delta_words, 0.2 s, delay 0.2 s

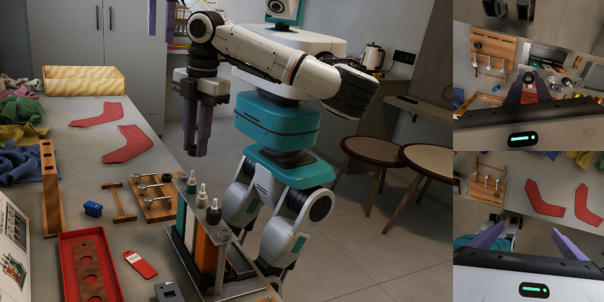R -197 167 1264, 0 100 0, -54 0 84, 128. L -35 338 780, -1 100 0, 73 1 -68, 31. Base. Camera 1362, 4 40 92, 99 -10 0

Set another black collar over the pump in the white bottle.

R right 0 L right 22 down 3 near 66 ccw 51 close 31 B500500500
